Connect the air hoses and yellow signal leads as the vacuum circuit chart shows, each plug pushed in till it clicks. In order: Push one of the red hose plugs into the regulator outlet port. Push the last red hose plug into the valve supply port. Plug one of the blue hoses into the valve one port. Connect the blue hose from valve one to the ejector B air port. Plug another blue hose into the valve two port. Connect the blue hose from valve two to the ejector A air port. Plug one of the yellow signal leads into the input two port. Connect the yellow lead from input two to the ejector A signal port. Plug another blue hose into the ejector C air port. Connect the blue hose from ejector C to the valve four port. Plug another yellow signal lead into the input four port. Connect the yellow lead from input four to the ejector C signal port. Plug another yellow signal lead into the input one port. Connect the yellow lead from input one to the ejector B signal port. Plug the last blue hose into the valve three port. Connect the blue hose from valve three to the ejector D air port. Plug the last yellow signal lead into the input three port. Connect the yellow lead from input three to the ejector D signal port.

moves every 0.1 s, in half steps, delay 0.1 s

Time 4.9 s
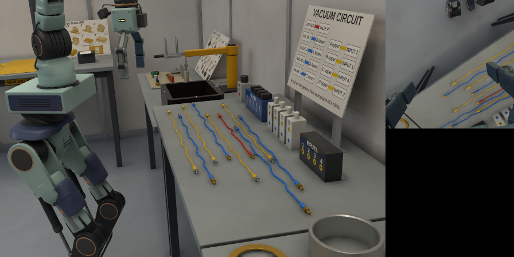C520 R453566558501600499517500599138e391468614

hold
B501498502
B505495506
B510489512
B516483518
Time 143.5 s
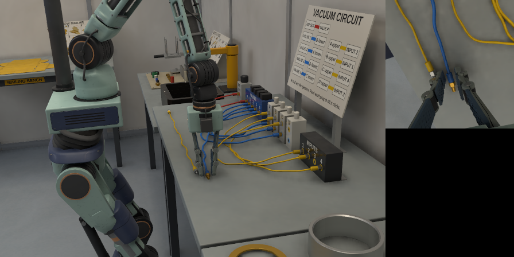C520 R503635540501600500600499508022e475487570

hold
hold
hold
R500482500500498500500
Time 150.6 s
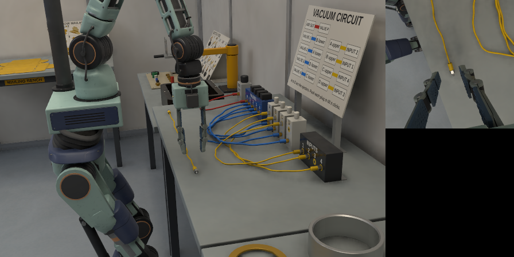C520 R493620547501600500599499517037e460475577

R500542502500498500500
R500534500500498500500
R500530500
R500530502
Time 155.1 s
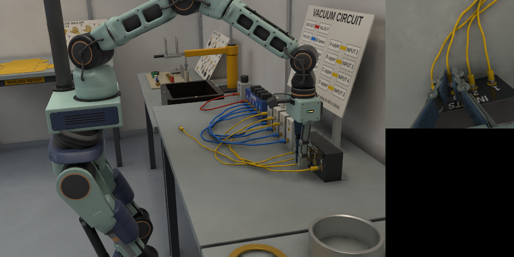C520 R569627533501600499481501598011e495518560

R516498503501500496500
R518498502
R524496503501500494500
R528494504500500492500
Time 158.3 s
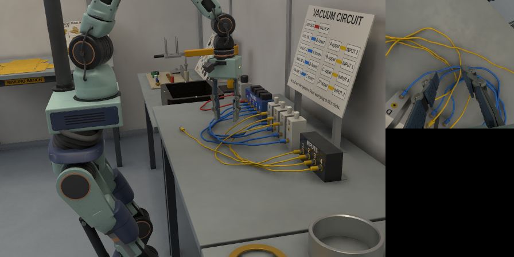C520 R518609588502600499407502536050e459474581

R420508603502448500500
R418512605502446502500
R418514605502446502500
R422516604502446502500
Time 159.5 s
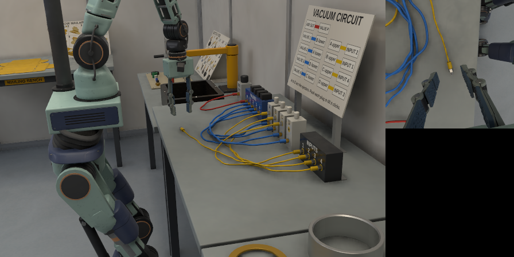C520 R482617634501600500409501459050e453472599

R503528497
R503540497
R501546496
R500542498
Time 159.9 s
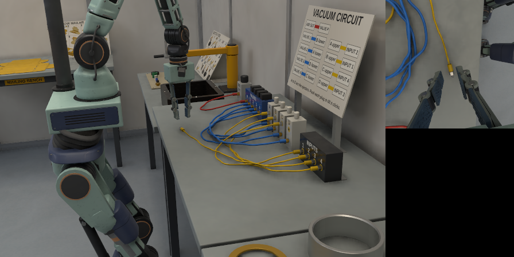C520 R482623633501600500409501459024e458475602

R500532498
R500530500
R500530500500502500500
R500524500
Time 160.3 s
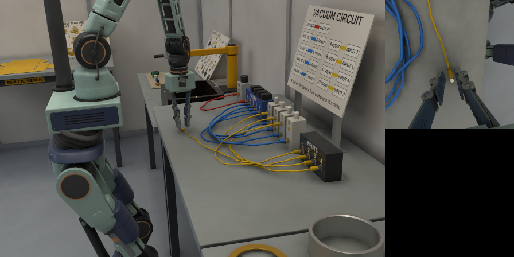C520 R482631633501600500409501459023e464479607

R500516500
R500508500
hold
hold
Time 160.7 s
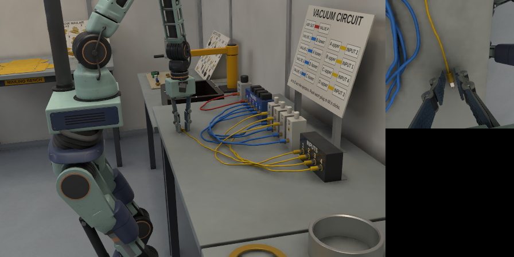C520 R482635633501600500409501459023e467482611

R500500500500500500490
R500500500500500500490
R500502500500500500479
hold
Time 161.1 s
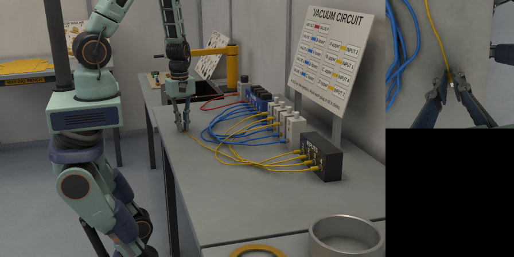C520 R482635633501600500409501460013e466482611

hold
hold
hold
hold
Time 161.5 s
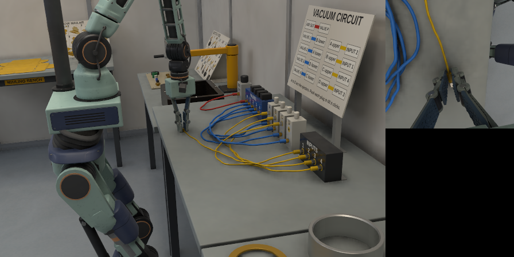C520 R482635633501600500409501459010e467482611

R500482498
R504450493500504500500
R513422478500522500500
R526408455500548500500
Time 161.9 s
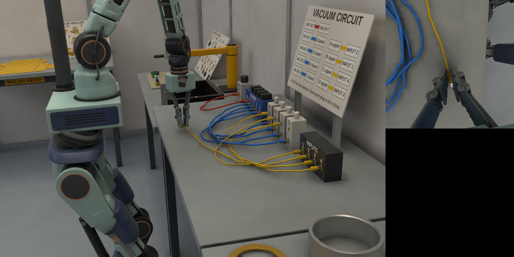C520 R483625631502600500406501466010e460476602

R545412434500566500500
R564428422502572502500
R580450417500572502500
R593466414500572502500
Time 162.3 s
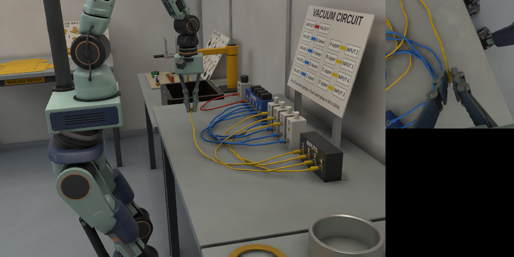C520 R494610617501600501400501510010e449470592

R598482417498572500500
R605494421498572500500
R607504425498570500500
R610510428498570498500
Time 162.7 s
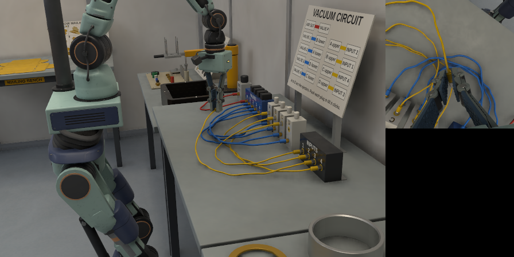C520 R519607598499600500424500565010e460474586

R609518434498570498500
R610526436498572498500
R610536444498564498500
R613546451498550498500
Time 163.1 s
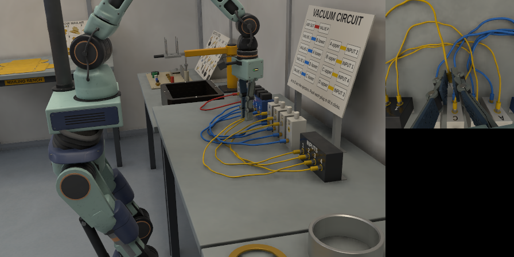C520 R543612584499600500466500594010e476486584

R598546466498534498500
R567534486
R537516500
hold
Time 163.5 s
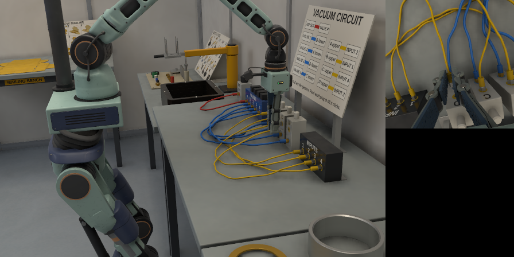C520 R558619579499600500481500598010e487497583

hold
R500500500500500498500
hold
hold
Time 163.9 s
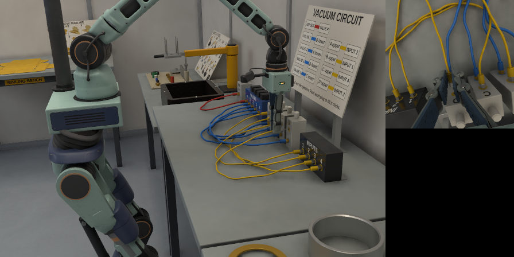C520 R559620580501600500481500598010e488498583

R507500504
R515502505
R518502504
R516500501
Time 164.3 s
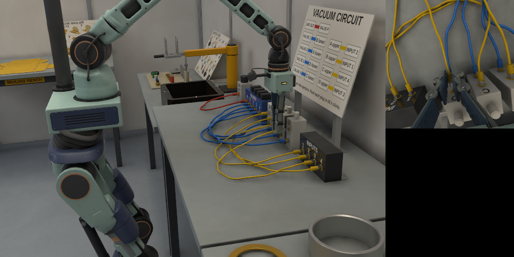C520 R561620580501600500481500598010e489499583

R516498501501500496500
R520498504
R523496505501500494500
R529494506502500492500
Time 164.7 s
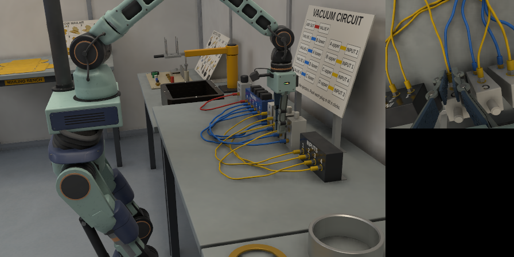C520 R563620580501600500481500598010e490501583

R527494506
hold
R510496502499500496500
R500498500498500500500
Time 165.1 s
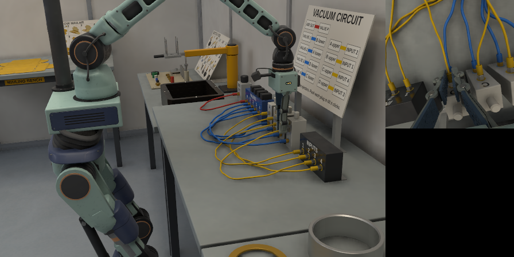C520 R564620581501600500481500598010e491501584

R496500499500500502500
hold
hold
R498500502500500500512
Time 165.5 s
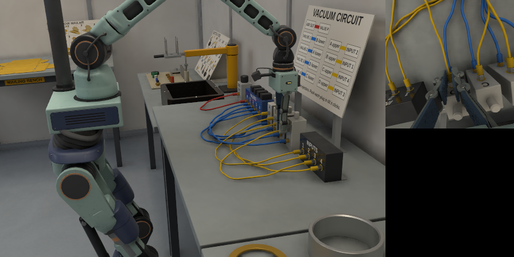C520 R564620581500600500481500598010e491501584

hold
hold
hold
R498496500
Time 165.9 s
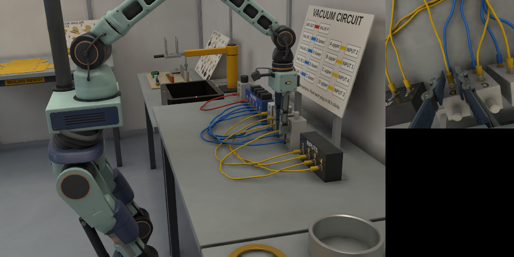C520 R563620581500600500481500598023e490501584

R494472499
R488444497
R465426492
R439422489
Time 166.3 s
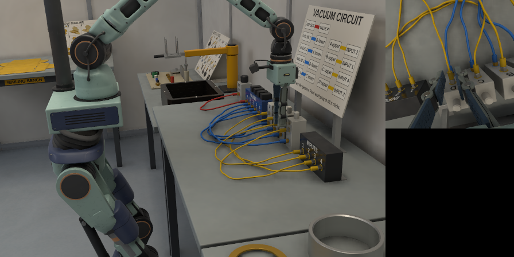C520 R560610580501600500481500598023e485494584

R419426484
R412436483500500502540
R423446485500500502540
R445456490500500502540
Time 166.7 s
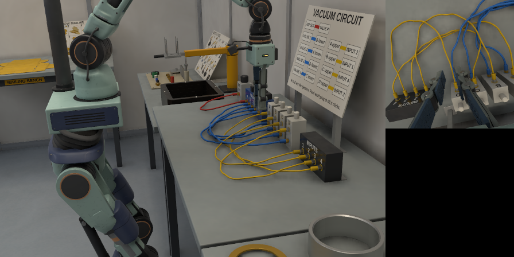C520 R542595577502600500481501598029e467479583

R470476496499500504540
R492494498499500504539
hold
hold
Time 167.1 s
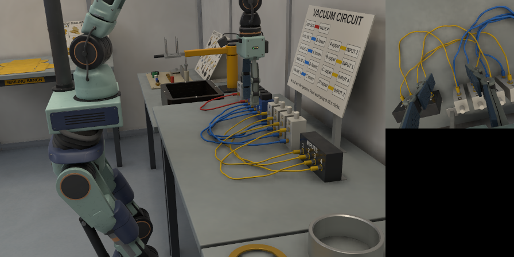C520 R539592576500600499481501598081e464477583

hold
hold
hold
hold
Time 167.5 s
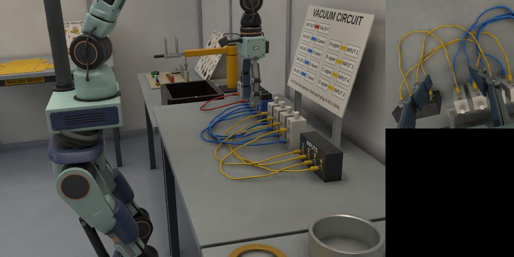C520 R539592576500600499481501598080e464477583

hold
hold
hold
hold
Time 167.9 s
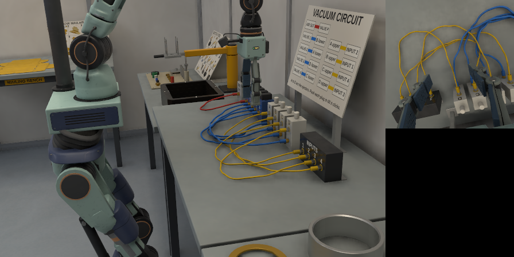C520 R539592576500600499481501598080e464477583

done
